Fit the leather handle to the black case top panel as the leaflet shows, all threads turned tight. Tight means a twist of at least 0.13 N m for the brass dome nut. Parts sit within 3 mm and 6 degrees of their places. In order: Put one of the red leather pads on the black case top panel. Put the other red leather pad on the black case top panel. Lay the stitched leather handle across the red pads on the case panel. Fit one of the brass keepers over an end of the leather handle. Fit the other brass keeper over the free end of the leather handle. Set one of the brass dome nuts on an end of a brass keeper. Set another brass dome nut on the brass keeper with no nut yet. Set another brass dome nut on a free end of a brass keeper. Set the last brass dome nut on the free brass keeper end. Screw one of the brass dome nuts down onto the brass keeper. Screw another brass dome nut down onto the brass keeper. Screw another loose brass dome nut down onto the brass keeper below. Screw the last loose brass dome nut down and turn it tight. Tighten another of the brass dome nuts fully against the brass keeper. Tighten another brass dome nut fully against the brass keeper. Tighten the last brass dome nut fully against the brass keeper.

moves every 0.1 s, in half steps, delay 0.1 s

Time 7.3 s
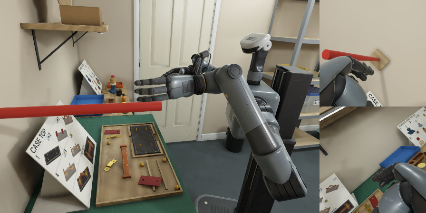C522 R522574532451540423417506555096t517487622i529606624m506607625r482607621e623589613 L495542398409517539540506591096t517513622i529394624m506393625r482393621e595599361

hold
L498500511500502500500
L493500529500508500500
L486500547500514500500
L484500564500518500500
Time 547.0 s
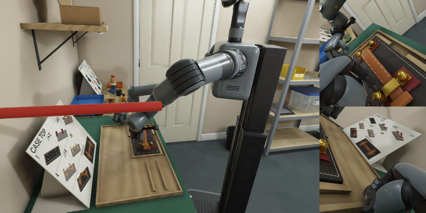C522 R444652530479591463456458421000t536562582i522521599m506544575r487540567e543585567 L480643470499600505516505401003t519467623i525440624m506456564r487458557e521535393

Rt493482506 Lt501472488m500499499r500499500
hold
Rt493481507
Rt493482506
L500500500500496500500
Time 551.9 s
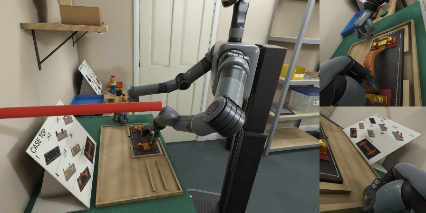C522 R444652530479591463456458421000t536561582i522521599m506544575r487540567e542585567 L495640473496600503576505435010t517472624i525435625m506456575r487460566e550560380

L499510499
Rt493481507 L497510500
Rt493482506 L499508499
L499504499
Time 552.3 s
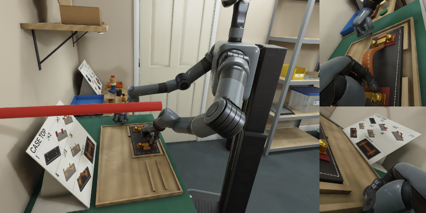C522 R444652530479591463456458421000t536561582i522521599m506544575r487540567e542585567 L495643473496600503576505435010t517472624i525435625m506456575r487460566e551561380

Rt493481507
Rt493482506
L500502500
Rt493481507
Rt493482506 Lt500495500i499505500
hold
Rt493481507 Lt500495500i499505500
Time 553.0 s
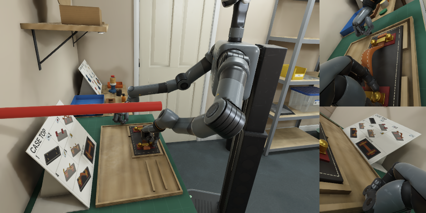C522 R444652530479591463456458421000t536561582i522521599m506544575r487540567e542585567 L495643473496600503576505435007t517470624i525437625m506456575r487460566e551561381

Rt493482506 Lt501495499i500506498
Lt502484494i499517493m500500497r500500498
Rt493481507 Lt504473489i498526487r500500497
Rt493482506 Lt504471487i498529485m500500497
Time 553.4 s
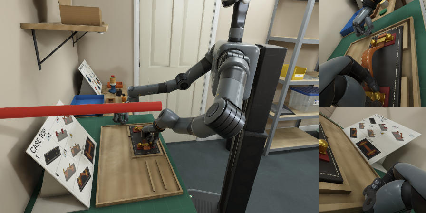C522 R444652530479591463456458421000t536561582i522521599m506544575r487540567e543585567 L495643473496600503576505435003t516468623i525440625m506456573r487460565e551561381

L499498499t505471488m500500497r500500497
Rt493482507 Lt507472488m500500497r500500497
Rt493482506 Lm500500497r500500497
Lm500500497r500500497
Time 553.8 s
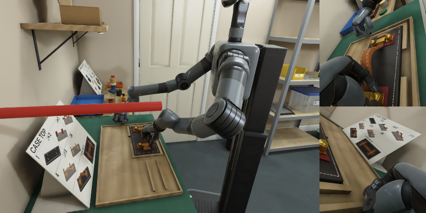C522 R444652530479591463456458421000t536561582i522521599m506544575r487540567e543585567 L495643473496600503576505435001t513466622i525440624m506456569r487460562e551561381

Rt493481507
Rt493482506 Lt510473488m500500497r500499497
hold
Rt493482507
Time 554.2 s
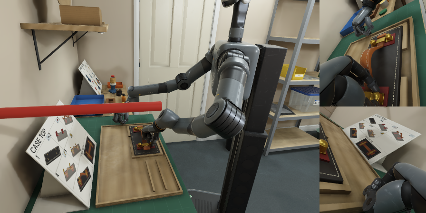C522 R444652530479591463456458421000t536561582i522521599m506544575r487540567e543585567 L495643473496600503576505435002t513466622i525440624m506456566r487459558e551561381

Rt493482506 Li498529485m500499498r500499499
hold
Rt493481507 L496498499500508500500
Rt493482506 L496498499500524500500
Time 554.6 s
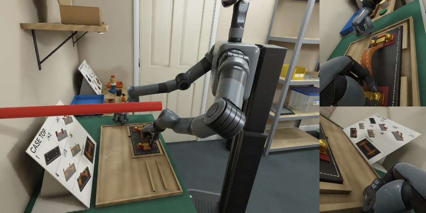C522 R444652530479591463456458421000t536561582i522521599m506544575r487540567e543585567 L495643473496600504574505433002t514466623i525440624m506455564r487458557e550561380

L496498499500534500500
Rt493482507 L496498499500536500500
Rt493482506 L496498496500528500500
L496498496500514500500
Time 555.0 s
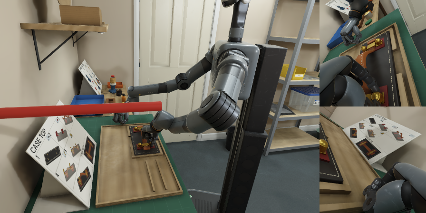C522 R444652530479591463456458421000t536561582i522521599m506544575r487540567e543585567 L495643473497600504556505418003t515467623i525440624m506455564r487458557e545554380

Rt493481507
Rt493482506
hold
Rt493482507 L497498497500508500500
Rt493482506 L496498499500520500500
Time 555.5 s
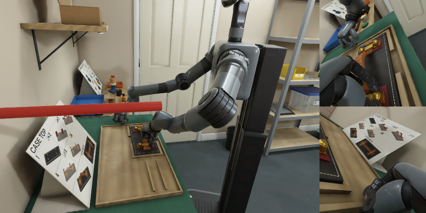C522 R444652530479591463456458421000t536561582i522521599m506544575r487540567e543585567 L495643473497600504554505416003t515467623i525440624m506455564r487458557e543552381

L496500499500528500500
Rt493481507 L496498499500532500500
Rt493482506 L494498497500526500500t509472488r500499500
hold
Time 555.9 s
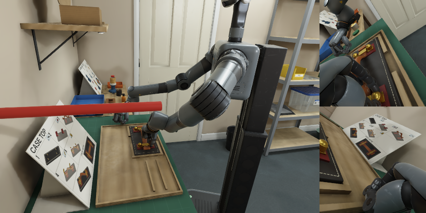C522 R444652530479591463456458421000t536561582i522521599m506544575r487540567e543585567 L495643474498600505536505407003t515467623i525440624m506455564r487458557e536545383

Rt493482507
Rt493482506
hold
Rt493481507 Lt504485495i499516494
Rt493482506 Lt499500500i500501500
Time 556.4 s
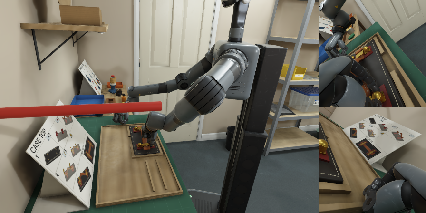C522 R444652530479591463456458421000t536561582i522521600m506544575r487540567e543585567 L495643474498600505533505406003t517467623i525440625m506455564r486457557e535544383

Lt500501500i500499500
Rt493482507 Lt500501500i500499500
Rt493482506 Lt500502499i500499499
Lt500502500i500499500
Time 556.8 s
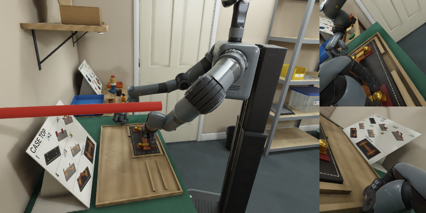C522 R444652530479591463456458421000t536561582i522521599m506544575r487540567e542585567 L494643473498600505534505406007t517469623i525437625m506455564r486457557e535544383

Rt493481507 Li500499500
Rt493482506
hold
Rt493482507
Rt493482506
L500500500
Rt493482507
Rt493482506
hold
Rt493482507
Rt493482506
L501500501500492500500
Rt493482507 L503500503499480499500
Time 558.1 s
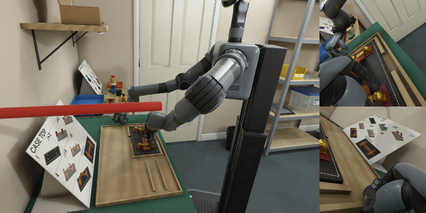C522 R444652530479591463456458421000t536561582i522521599m506544575r487540567e543585567 L494643473498600505534505406009t516471623i525436625m506455564r486457557e536545383

Rt493482506 L503500503500470500500t500501500m500501504r500501503
L500500500500466500500m500500506r500502506
Rt493482507 L500500500500466500500m500500506r500502506
Rt493482506 L500500500500466503500m500500505r500501505
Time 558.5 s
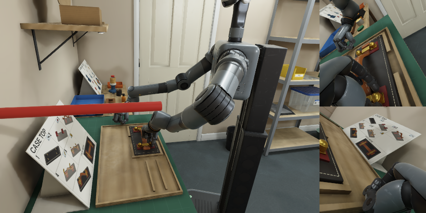C522 R444652530479591463456458421000t536561582i522521600m506544575r487540567e542585567 L495642473498600504555505416010t516472623i525436625m506456568r487459561e544554380

L500502500500466503500m500501505r500501504
Rt493482507 L500502500500466500500e526534502
Rt493482506 L500502500500474500500
L500502500500488500500m500500501r500500501
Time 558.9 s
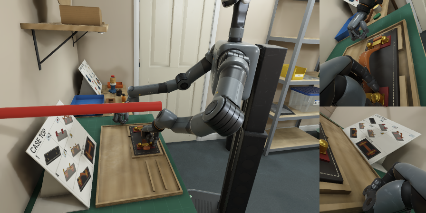C522 R444652530479591463456458421000t536561582i522521599m506544575r487540567e543585567 L495642473496600503574505433009t516472623i525436625m506457574r487460566e551561381

Rt493482507
Rt493482506 L499500499
hold
Rt493482507
Rt493482506 L497500497
hold
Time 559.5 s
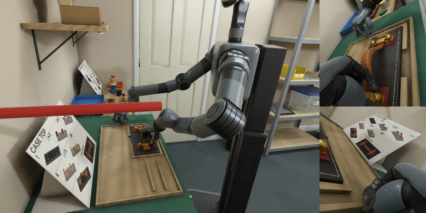C522 R444652530479591463456458421000t536561582i522521600m506544575r487540567e543585567 L495643473496600503576505435009t516472623i525436625m506457574r487460566e551561380

Rt493482507
Rt493482506
hold
Rt493482507
Rt493482506
hold
Rt493482507 Lt500496501i499506500
Rt493482506
Lt500496500i499506500
Rt493482507 Li500504499
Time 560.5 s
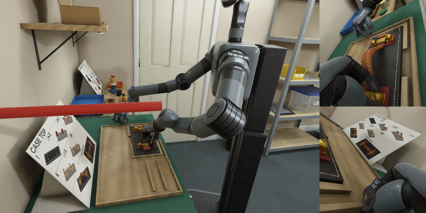C522 R444652530479591463456458421000t536561582i522521600m506544575r487540567e543585567 L495642473496600503576505435006t516469624i525439626m506457574r487460566e551561380

Rt493482506 L499502499t502487496i499514495m500500499r500500499
Lt503476491i498525488m500500497r500500497
Rt493482507 Lt504469487i497531484
Rt493482506 Lm500500497r500500497
Lt506470487m500500497r500500497
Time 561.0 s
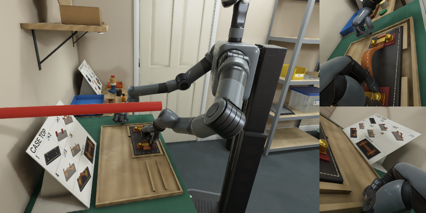C522 R444652530479591463456458421000t536561582i522521600m506544575r487540567e543585567 L495643473496600503576505435002t514467623i525441625m506457572r487460564e551561381

Rt493482507 Lt508471488i498530484m500500497r500500497
Rt493482506 Lm500500497r500500497
hold
Rt493482507 Lt509471487m500500497r500499497
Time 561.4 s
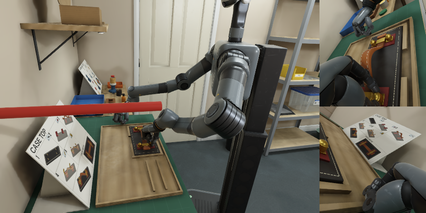C522 R444652530479591463456458421000t536561582i522522600m506544575r487540567e543585567 L495643473496600503576505435002t513467623i525441625m506457568r487460560e551561381

Rt493482506
Ri505559522
Lm500499498r500499499
hold
Rt493482507
Rt493482506
Rt493482507 L497500497500508500500t510471488m500499499r500499499
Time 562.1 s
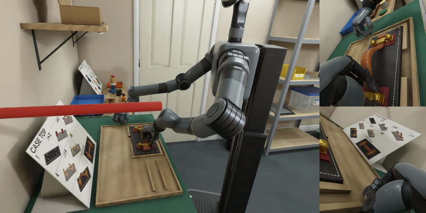C522 R444652530479591463456458421000t536561582i522522600m506544575r487540567e543585567 L495643473496600503576505435002t513466623i525441625m506455564r487458557e551561380

Rt493482506 L497500497500522500500
Rt493482507 L496500499500534500500
Rt493482506 L496500499500538500500
Rt493482507 L497500497500528500500
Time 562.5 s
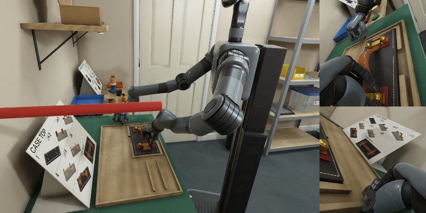C522 R444652530479591463456458421000t536561582i522522600m506544575r487540567e543585567 L495643473497600504563505422003t516467623i525441625m506455563r486457556e546555380

Rt493482506 L497500497500514500500
Rt493482507
Rt493482506i505559523
Rt493482507
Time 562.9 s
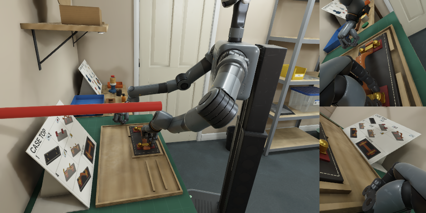C522 R444652530479591463456458421000t536561582i522522600m506544575r487540567e543585567 L495643473497600504555505417004t517467623i525440625m506455563r486457556e544553380

Rt493482506 L499502499500508500500
Rt493482507i505559522 L499502499500522500500
Rt493482506 L497500497500524497500
Rt493482507
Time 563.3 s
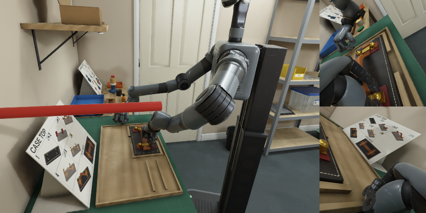C522 R444652530479591463456458421000t536561582i522522601m506544575r487540567e543585567 L495643473498600505545505411004t517467623i525440625m506455563r486457556e540549381

Rt493482506 L497502497500504500500
Rt493482507
Rt493482506
Rt493482507 L499502499500506500500
